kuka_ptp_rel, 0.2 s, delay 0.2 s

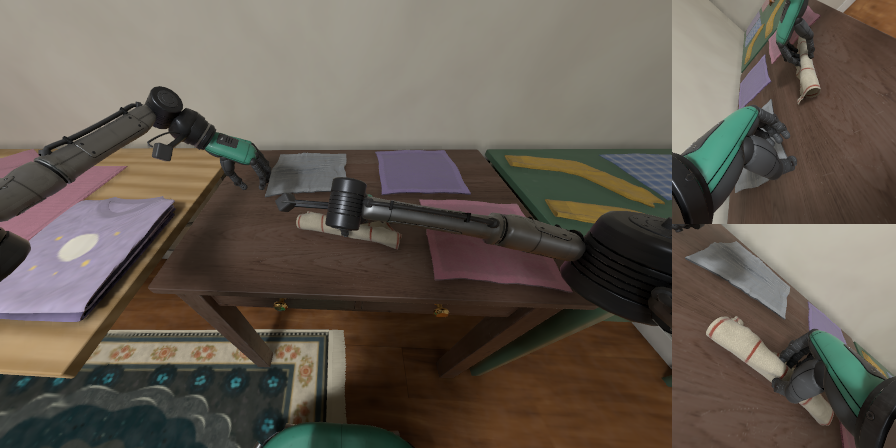R joints 88 24 -86 104 30 -89 84, 557 -14 810, 14 -2 -99, 99 -9 14, 18, tips 15 28 124, 21 61 125, 4 60 125, -13 57 122, -28 58 109. L joints 92 45 -72 61 113 -74 -74, 644 229 867, 15 0 -99, -14 99 -3, 29, tips 15 -25 124, 21 -69 126, 4 -69 125, -13 -69 122, -28 -72 109. Torso joints 153. Base. Head 3 32. Camera 182 -19 1197, 70 6 -71, 5 -100 -3

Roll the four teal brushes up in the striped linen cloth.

R: PTP_REL {A1 0.21, A2 0.00, A3 1.09, A4 -0.42, A5 2.39, A6 -0.39, A7 -1.00}
R: GRIP(15.4)
R: SET_thumb({thumb_x 0.1, thumb_y -0.7, thumb_z 1.0})
R: SET_ring({ring_x -0.3, ring_y -1.3, ring_z -0.3})
R: SET_little({little_x -0.1, little_y -1.6, little_z 0.0})
L: GRIP(29.5)
